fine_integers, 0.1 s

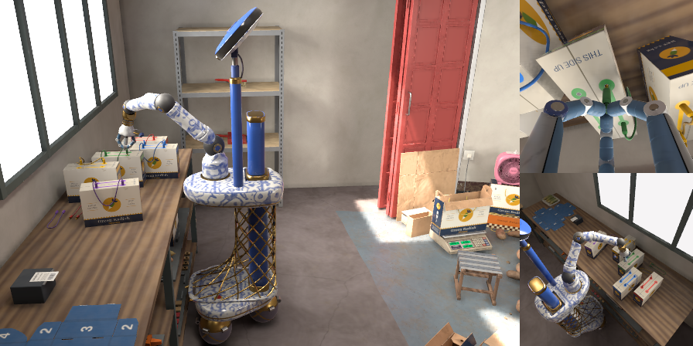R 567 -191 228, 23 -8 -97, 76 64 13, 3, tips 0 -10 133, 8 5 133, -8 5 134. Base. Camera -28 2340 1039, -6 -93 -36, -100 7 -1
56662,-19058,22751,12373,26177,441,312,0,-978,13315,805,473,13349,-816,497,13433,0,0,0

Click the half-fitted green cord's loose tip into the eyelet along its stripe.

56689,-19050,22628,12381,26190,435,0,0,-276,12860,-148,-76,12643,186,-104,12627,1,12,1
